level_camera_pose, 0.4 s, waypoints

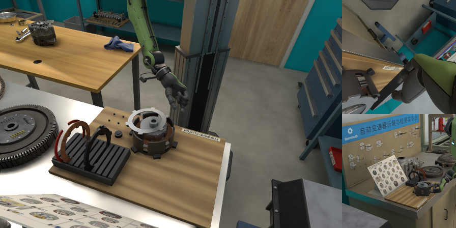R 64 516 617, 15 17 -97, 80 56 22, 11, tips 15 28 124, 15 65 126, 6 44 74, -10 40 66. Base. Camera 617, 5 66 75, 100 -7 0
R516629404515517403580556522011t500500500i500500500m500500500r500500500 B500500500

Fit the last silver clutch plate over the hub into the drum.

R498626414544495410556580523011i500501500r500500501
